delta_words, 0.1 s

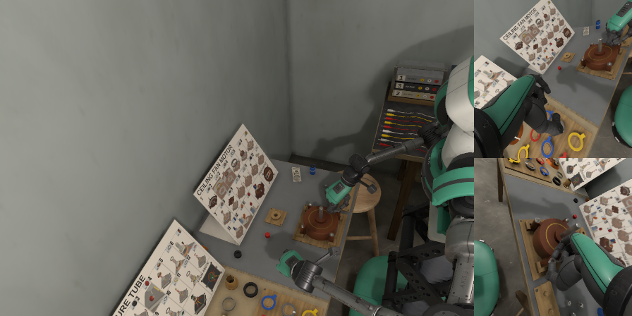R 244 1172 849, 9 100 2, -93 9 -37, 3, tips 18 33 106, 18 58 108, 6 43 69, -10 41 61, -22 40 55. L 54 1047 539, 16 98 9, 52 -1 -85, 31, tips 16 -15 107, 16 -78 108, 6 -44 75, -10 -40 66, -22 -39 59. Base. Camera 1235, -9 70 71, 99 13 0

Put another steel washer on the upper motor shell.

R down 6 close 3t500501499i500498499m500500500r500500500l500500500 L right 0 open 1t500500501i500500501m499500500r500500500l500500500 B500500500
